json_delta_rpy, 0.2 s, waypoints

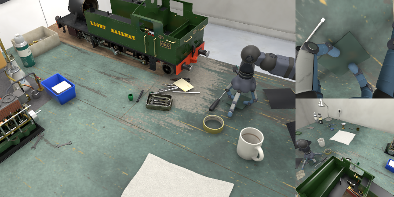R 526 -9 4, 0 0 -100, -97 26 0, 34, tips 0 -25 133, 115 0 129, -2 25 133, -114 0 129. Base. Camera 551 955 849, 30 -68 -67, -93 -35 -6

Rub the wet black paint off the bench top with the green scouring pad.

{"arm": {"position": {"x": 12.4, "y": -10.3, "z": -1.0}, "rotation": {"roll": -0.1, "pitch": 0.2, "yaw": -0.1}, "grip": 0.24, "thumb": {"thumb_x": 0.0, "thumb_y": -0.4, "thumb_z": 0.5}, "index": {"index_x": 0.1, "index_y": 0.0, "index_z": -0.1}, "middle": {"middle_x": 1.3, "middle_y": 1.4, "middle_z": 0.9}, "ring": {"ring_x": -0.1, "ring_y": 0.0, "ring_z": -0.1}}}
